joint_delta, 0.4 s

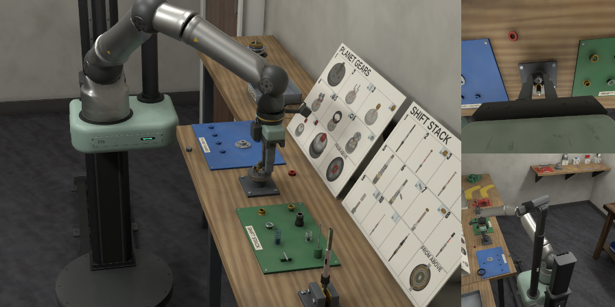R joints -18 48 31 71 -25 67 -40, 552 372 58, 0 0 -100, 100 1 0, 21. Torso joints 515. Base. Camera 2030 -78 865, -87 21 -45, 22 98 3

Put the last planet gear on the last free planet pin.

R548410534611515483513507 B500500500
